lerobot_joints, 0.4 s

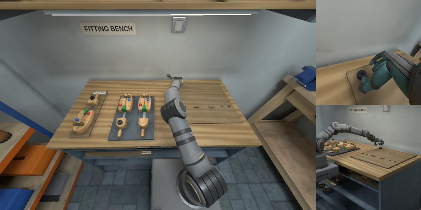R joints -28 65 -49 61 40 18 52, 751 9 52, 50 28 -82, 60 -79 10, 26, tips 13 13 90, 13 66 91, 6 37 62. Torso joints 475. Base. Head 0 49. Camera 18 159 624, 65 0 -76, 0 -100 0
{"j1.pos": -28.4, "j2.pos": 65.1, "j3.pos": -49.2, "j4.pos": 61.5, "j5.pos": 40.2, "j6.pos": 17.9, "j7.pos": 51.9, "grip.pos": 32, "thumb_x.pos": 12.9, "thumb_y.pos": 12.6, "thumb_z.pos": 90.5, "index_x.pos": 13.2, "index_y.pos": 66.2, "index_z.pos": 91.4, "middle_x.pos": 5.6, "middle_y.pos": 36.6, "middle_z.pos": 61.8, "t1.pos": 475.1, "forward.pos": 0.0, "left.pos": 0.0, "turn_left.pos": 0.0, "pan.pos": 0.1, "tilt.pos": 49.4}

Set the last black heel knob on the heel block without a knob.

{"j1.pos": -27.6, "j2.pos": 68.1, "j3.pos": -50.2, "j4.pos": 59.1, "j5.pos": 40.7, "j6.pos": 17.1, "j7.pos": 54.5, "grip.pos": 33, "thumb_x.pos": 12.7, "thumb_y.pos": 12.5, "thumb_z.pos": 90.4, "index_x.pos": 12.7, "index_y.pos": 66.2, "index_z.pos": 91.4, "middle_x.pos": 5.6, "middle_y.pos": 36.7, "middle_z.pos": 61.6, "t1.pos": 475.1, "forward.pos": 0.0, "left.pos": 0.0, "turn_left.pos": 0.0, "pan.pos": 0.0, "tilt.pos": 49.4}
